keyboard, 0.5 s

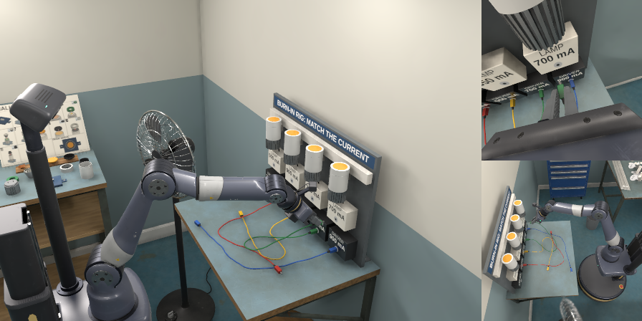R 239 857 1182, 64 72 27, 39 0 -92, 12. Base. Camera 1901, 0 47 88, 100 1 0

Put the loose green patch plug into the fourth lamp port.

> d24 r1 w2 q2 x12
